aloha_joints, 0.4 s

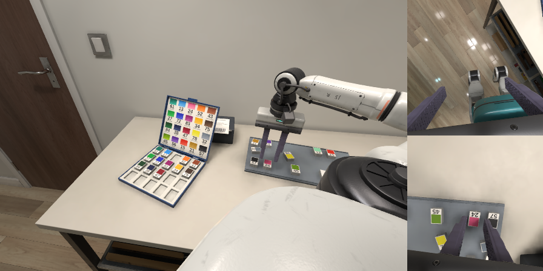R joints 91 119 -90 109 -90 91 -114, 209 -591 59, 0 0 -100, 97 25 0, 36. L joints 138 32 -91 110 -43 98 -98, 288 100 318, 0 0 -100, 0 -100 0, 128. Torso joints 291. Base. Head -55 35. Camera 120 -72 477, 47 -67 -57, -82 -57 0
[2.415, 0.564, -1.585, 1.928, -0.743, 1.715, -1.718, 1.00, 1.591, 2.080, -1.572, 1.910, -1.571, 1.588, -1.996, 0.28, 0.291, 0.000, 0.000, 0.000, -0.960, 0.610]

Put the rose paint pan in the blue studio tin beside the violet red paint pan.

[2.415, 0.564, -1.585, 1.929, -0.743, 1.715, -1.718, 1.00, 1.584, 2.084, -1.588, 1.907, -1.579, 1.570, -2.008, 0.28, 0.291, 0.000, 0.000, 0.000, -0.958, 0.610]
